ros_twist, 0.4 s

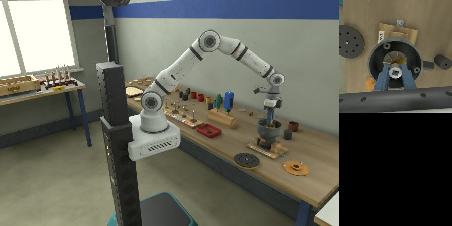R 566 -335 933, 1 -1 -100, 92 39 0, 23. Base. Camera -444 -1104 1484, 44 81 -39, 87 -49 -4

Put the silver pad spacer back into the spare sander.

twist: {linear: {x: 0.000, y: -0.002, z: -0.007}, angular: {x: 0.00, y: 0.00, z: 0.00}}
gripper: {position: 0.000}
cmd_vel: {linear: {x: 0.000, y: 0.000}, angular: {z: 0.000}}
